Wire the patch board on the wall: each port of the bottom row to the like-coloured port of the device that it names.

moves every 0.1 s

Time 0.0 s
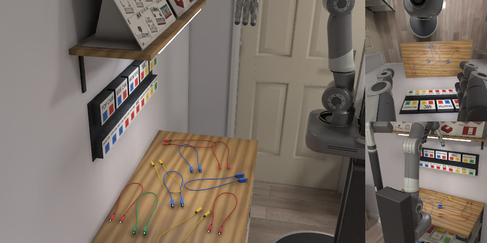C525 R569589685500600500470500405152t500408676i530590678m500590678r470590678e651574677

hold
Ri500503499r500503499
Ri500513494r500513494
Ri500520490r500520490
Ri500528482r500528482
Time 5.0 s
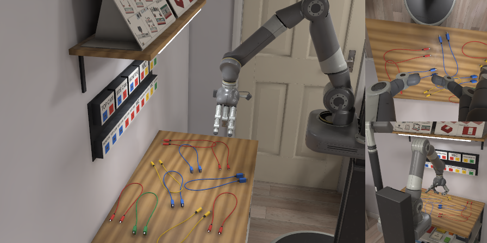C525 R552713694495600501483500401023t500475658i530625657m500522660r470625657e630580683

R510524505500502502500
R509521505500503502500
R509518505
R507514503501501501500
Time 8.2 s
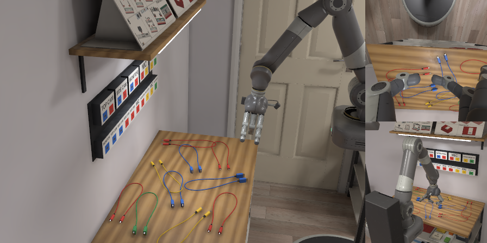C525 R580718689492600501480500402023t500475658i530625657m500522660r470625657e649573677

B501500533
R502499498 B500500545
R500500499 B500500555
B500500562
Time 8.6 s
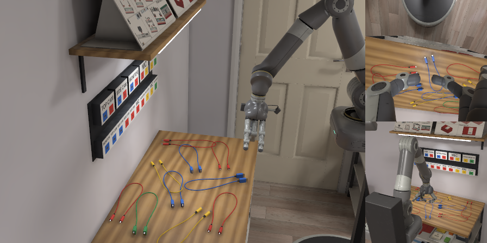C525 R578718670491600500495500400023t500475658i530625657m500522660r470625657e647573670

R500500499 B500500568
B500500573
B500500576
B500500575
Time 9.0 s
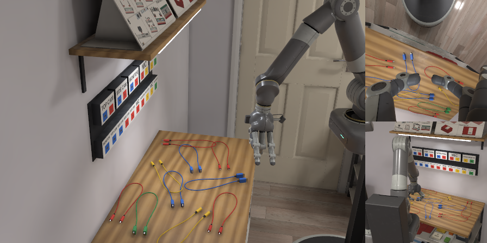C525 R579718642492600498517500401023t500475658i530625657m500522660r470625657e647573657

B500500573
B500500570
B500500564
B500500555
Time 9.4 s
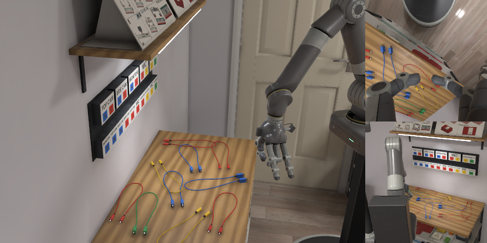C525 R586718617492600497537500407023t500475658i530625657m500522660r470625657e650573646

B500500545
B500500534
R500500501 B500500523
R499500501 B500500511
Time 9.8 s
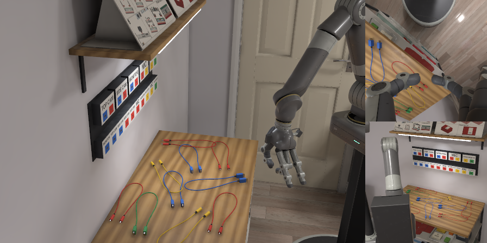C525 R591718606492600496545500411023t500475658i530625657m500522660r470625657e652573640

R499500502 B506500502
B518500499
B532500499
B545500500
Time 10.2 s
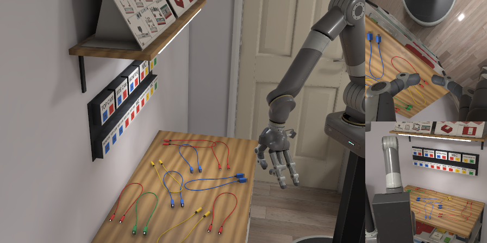C525 R582718603492600496545500411023t500475658i530625657m500522660r470625657e645573637

B553500500
B557500500
B558500500
B554500500
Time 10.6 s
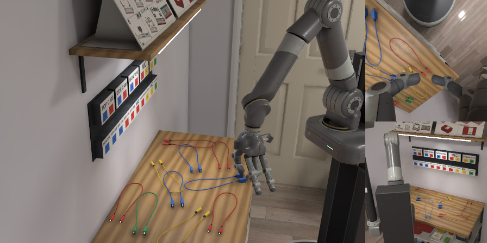C525 R558718594492600496545500411023t500475658i530625657m500522660r470625657e622573628

B545500500
B534500500
B520500500
R501499500
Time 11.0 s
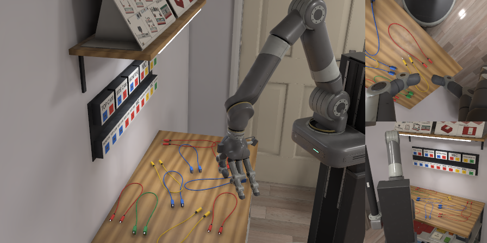C525 R546718589493600496545500411023t500475658i530625657m500522660r470625657e608573622

hold
hold
hold
hold
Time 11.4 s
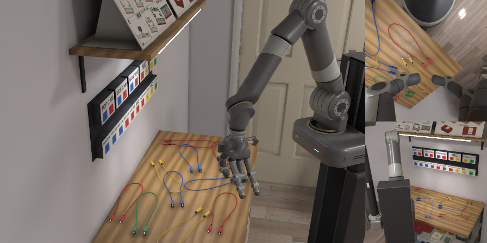C525 R547718589492600496545500411023t500475658i530625657m500522660r470625657e608573622

hold
R495501500
R486504499499499500500
R469510499498498501500
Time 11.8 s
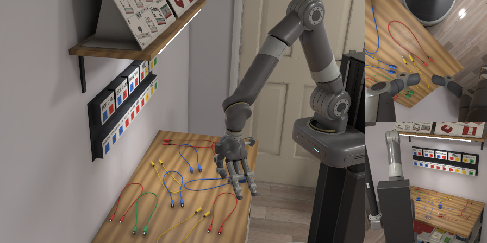C525 R543719589492600495546499411023t500475658i530625657m500522660r470625657e606574622

R453514499498498502500
R442518500497498502500
R436521500496498502500
R435522501496498503500
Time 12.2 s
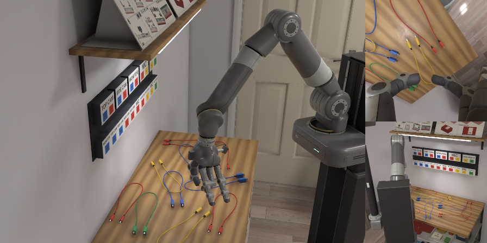C525 R517727589491599491549496413023t500475658i530625657m500522660r470625657e588585622

R435522502496497504500
R436523503496497504500
R436524506496498504500
R437524507496499504500
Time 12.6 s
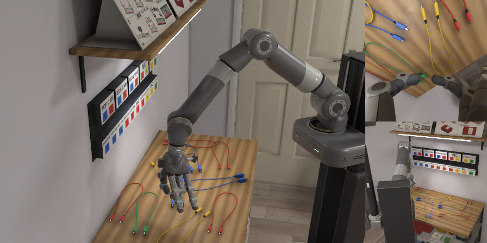C525 R489738590487598485552494415023t500475658i530625657m500522660r470625657e569602626

R439523507496499505500
R445521507497499505500e473543507
R451519508497500504500e477542504
R458515508
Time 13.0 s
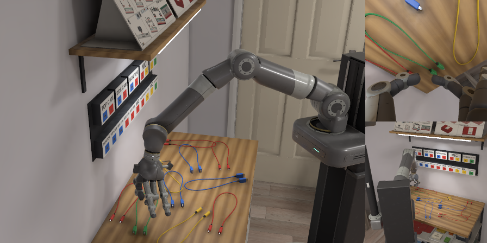C525 R466747594483597481553493416023t500475658i530625657m500522660r470625657e557622629

R464512508499500502500
R468510506
R470510505
R472510506
